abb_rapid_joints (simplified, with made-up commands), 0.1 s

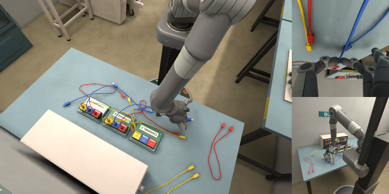R joints -29 53 -21 120 -89 -61 -60, 404 207 44, -28 50 -82, -92 -38 8, 6, tips 0 -17 158, 30 100 173, 0 11 160, -30 102 173. Torso joints 902. Base. Camera 778 136 839, -44 -20 -87, -43 90 1
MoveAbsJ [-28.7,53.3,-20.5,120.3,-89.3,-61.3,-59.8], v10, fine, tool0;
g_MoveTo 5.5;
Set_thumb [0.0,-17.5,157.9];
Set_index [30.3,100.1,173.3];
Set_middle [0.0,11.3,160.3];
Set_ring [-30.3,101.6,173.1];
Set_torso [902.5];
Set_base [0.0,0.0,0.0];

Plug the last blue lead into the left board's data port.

MoveAbsJ [-26.6,54.4,-19.3,118.7,-86.0,-60.3,-56.8], v200, fine, tool0;
g_MoveTo 0.0;
Set_thumb [0.0,-12.0,155.4];
Set_index [30.3,95.7,175.8];
Set_middle [0.0,1.8,155.3];
Set_ring [-30.3,96.1,175.6];
